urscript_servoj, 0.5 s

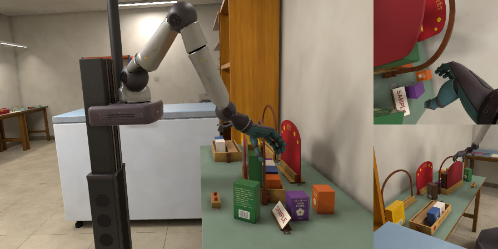R joints 40 58 21 107 -36 -28 -44, 588 -132 224, 39 -31 -87, 77 63 12, 82, tips 15 -2 125, 21 95 125, 4 95 125, -13 95 122, -28 95 107. Torso joints 897. Base. Camera 375 -1128 523, -9 98 -17, 100 8 -5
servoj([0.6951, 1.0153, 0.3656, 1.8635, -0.6222, -0.4849, -0.7743])
rq_move(37)
set_thumb([0.015, -0.002, 0.125])
set_index([0.021, 0.095, 0.125])
set_middle([0.004, 0.095, 0.125])
set_ring([-0.013, 0.095, 0.122])
set_little([-0.028, 0.095, 0.107])
set_torso([0.897])
set_base([0.000, 0.000, 0.0000])

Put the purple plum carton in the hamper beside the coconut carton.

servoj([0.9107, 1.1702, 0.6155, 1.7160, -1.1134, -0.2003, -0.6458])
rq_move(38)
set_little([-0.028, 0.097, 0.107])
